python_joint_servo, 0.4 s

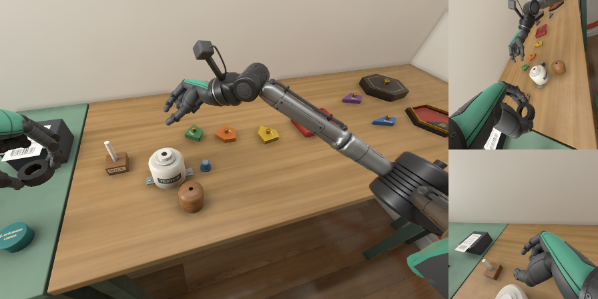R joints 53 41 -44 106 60 -51 63, 568 -29 972, -1 75 -66, 100 2 0, 20, tips 15 23 125, 15 71 126, 6 43 74, -10 40 66, -21 39 59. L joints 130 81 -115 127 101 -55 -4, 424 198 1004, 0 -1 -100, -65 76 -1, 37, tips 15 -20 125, 24 -72 125, 6 -73 125, -10 -43 55, -22 -42 50. Torso joints 232. Base. Head -17 39. Camera 141 -25 1283, 65 -23 -73, -29 -96 4
right.servo_j([0.926, 0.715, -0.775, 1.847, 1.046, -0.887, 1.094])
right.gripper.move(0.020)
right.move_thumb(0.015, 0.023, 0.125)
right.move_index(0.015, 0.071, 0.126)
right.move_middle(0.006, 0.043, 0.074)
right.move_ring(-0.010, 0.040, 0.066)
right.move_little(-0.021, 0.039, 0.059)
left.servo_j([2.272, 1.406, -2.002, 2.225, 1.771, -0.964, -0.073])
left.gripper.move(0.037)
left.move_thumb(0.015, -0.020, 0.125)
left.move_index(0.024, -0.072, 0.125)
left.move_middle(0.006, -0.073, 0.125)
left.move_ring(-0.010, -0.043, 0.055)
left.move_little(-0.022, -0.042, 0.050)
torso.move(0.232)
base.move(0.000, 0.000, 0.000)
head.move(-0.298, 0.681)

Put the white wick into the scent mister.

right.servo_j([0.882, 0.481, -0.844, 1.761, 0.810, -0.804, 1.240])
left.gripper.move(0.022)
left.move_thumb(0.015, -0.031, 0.123)
left.move_index(0.023, -0.068, 0.124)
left.move_middle(0.006, -0.067, 0.124)
left.move_ring(-0.010, -0.044, 0.055)
left.move_little(-0.021, -0.041, 0.051)
